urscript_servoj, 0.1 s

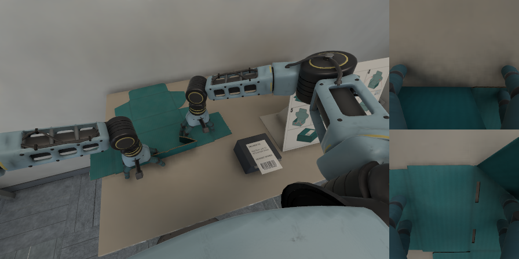R joints 89 40 -109 99 86 -71 -32, 469 -163 26, 0 0 -100, -2 100 0, 112, tips 18 -66 131, 19 64 132, -19 66 131, -19 -66 131. L joints 89 30 -112 109 80 -69 -8, 398 75 14, 2 0 -100, -2 100 0, 112, tips 18 66 131, 19 -66 131, -19 -67 131, -19 67 131. Torso joints 675. Base. Head -20 54. Camera 121 -25 565, 54 -20 -81, -34 -94 0
servoj([1.5526, 0.7026, -1.9047, 1.7203, 1.4984, -1.2343, -0.5538]) # right
rq_move(0) # right
set_thumb([0.018, -0.066, 0.131]) # right
set_index([0.019, 0.064, 0.132]) # right
set_middle([-0.019, 0.066, 0.131]) # right
set_ring([-0.019, -0.066, 0.131]) # right
servoj([1.5485, 0.5196, -1.9533, 1.9003, 1.4003, -1.2030, -0.1356]) # left
rq_move(0) # left
set_thumb([0.018, 0.066, 0.131]) # left
set_index([0.019, -0.066, 0.131]) # left
set_middle([-0.019, -0.067, 0.131]) # left
set_ring([-0.019, 0.067, 0.131]) # left
set_torso([0.675])
set_base([0.000, 0.000, 0.0000])
set_head([-0.3488, 0.9509])

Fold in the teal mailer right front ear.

servoj([1.5528, 0.7077, -1.9102, 1.8234, 1.4648, -1.2359, -0.4513]) # right
set_index([0.019, 0.068, 0.130]) # right
servoj([1.5373, 0.5136, -1.9566, 1.8840, 1.4079, -1.1981, -0.1478]) # left
set_thumb([0.019, 0.066, 0.131]) # left
set_index([0.019, -0.067, 0.131]) # left
set_middle([-0.019, -0.066, 0.131]) # left
set_ring([-0.019, 0.059, 0.134]) # left
set_base([0.000, 0.000, 0.0001])
